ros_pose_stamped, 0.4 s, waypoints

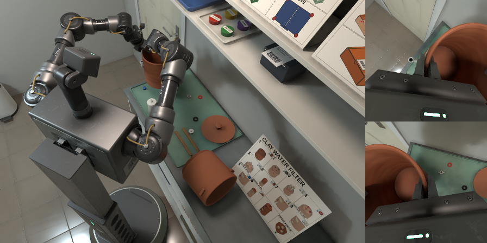R 701 -19 291, 50 -5 -87, -9 -100 0, 10. L 721 169 291, 50 -6 -87, -11 -99 0, 10. Base. Camera -307 -568 1317, 52 26 -81, 45 -89 1
right_pose: {position: {x: 0.7011, y: -0.0194, z: 0.2911}, orientation: {x: 0.965, y: -0.044, z: 0.259, w: 0.013}}
right_gripper: {position: 0.0099}
left_pose: {position: {x: 0.7207, y: 0.1694, z: 0.2910}, orientation: {x: 0.964, y: -0.052, z: 0.259, w: 0.015}}
left_gripper: {position: 0.0100}
base: {forward: 0.0000, left: 0.0000, turn_left: 0.000}

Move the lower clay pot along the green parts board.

right_pose: {position: {x: 0.6993, y: -0.0218, z: 0.2237}, orientation: {x: 0.964, y: -0.049, z: 0.261, w: 0.015}}
right_gripper: {position: 0.0000}
left_pose: {position: {x: 0.7168, y: 0.1697, z: 0.2250}, orientation: {x: 0.965, y: -0.048, z: 0.258, w: 0.011}}
left_gripper: {position: 0.0000}
